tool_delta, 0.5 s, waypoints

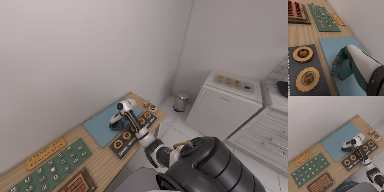R -191 639 374, 1 97 -24, -100 -1 -9, 9, tips 18 27 107, 18 58 109, 6 43 68, -9 40 60, -21 40 55. Base. Camera 661, 0 65 76, 100 -1 0

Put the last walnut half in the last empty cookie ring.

R501500499500500500491t500502498i501495497m500501497r499501498l499501498 B500500500
